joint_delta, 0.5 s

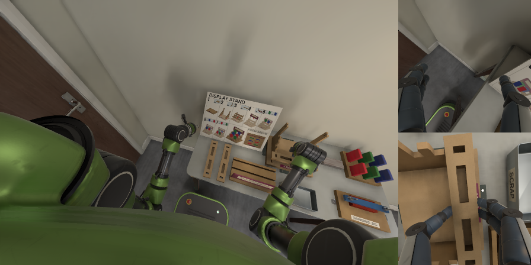R joints 21 2 112 1 -72 154, 503 -421 76, -2 -27 -96, -100 1 2, 38, tips 0 -27 144, 12 28 146, -12 28 146. L joints -1 -14 129 17 -66 113, 501 228 111, 47 33 -82, 57 -82 0, 126, tips 0 75 145, 12 -74 147, -12 -74 147. Torso joints 617. Base. Camera 98 20 808, 49 16 -86, 30 -95 0

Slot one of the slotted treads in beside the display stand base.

R501498492501509499485t500529488i500474492m500474491 L500500501500500500500 B500500500
